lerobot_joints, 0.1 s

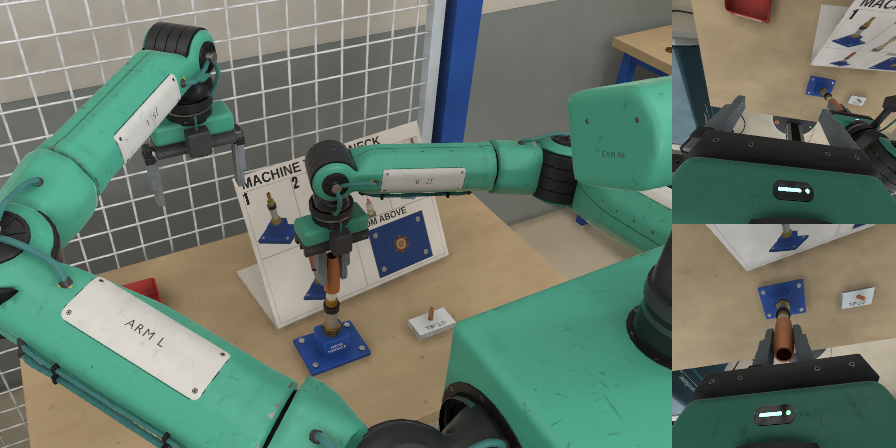R joints 81 7 -82 83 -100 96 -105, 582 72 193, -1 -1 -100, 0 -100 1, 26. L joints 110 41 -96 85 -76 98 -136, 647 257 385, 0 0 -100, 0 -100 0, 110. Torso joints 723. Base. Camera -156 415 938, 71 -34 -62, -43 -90 0
{"right_j1.pos": 81.0, "right_j2.pos": 7.0, "right_j3.pos": -82.5, "right_j4.pos": 83.2, "right_j5.pos": -99.7, "right_j6.pos": 95.7, "right_j7.pos": -104.7, "right_grip.pos": 24, "left_j1.pos": 110.0, "left_j2.pos": 41.0, "left_j3.pos": -96.3, "left_j4.pos": 85.1, "left_j5.pos": -75.7, "left_j6.pos": 98.1, "left_j7.pos": -135.7, "left_grip.pos": 100, "t1.pos": 723.0, "forward.pos": 0.0, "left.pos": 0.0, "turn_left.pos": 0.0}

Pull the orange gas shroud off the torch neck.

{"right_j1.pos": 82.6, "right_j2.pos": 6.7, "right_j3.pos": -80.0, "right_j4.pos": 83.1, "right_j5.pos": -98.5, "right_j6.pos": 98.5, "right_j7.pos": -104.7, "right_grip.pos": 1, "left_j1.pos": 110.0, "left_j2.pos": 40.9, "left_j3.pos": -96.3, "left_j4.pos": 84.9, "left_j5.pos": -75.7, "left_j6.pos": 98.1, "left_j7.pos": -135.8, "left_grip.pos": 100, "t1.pos": 722.7, "forward.pos": -0.1, "left.pos": 0.0, "turn_left.pos": 0.0}
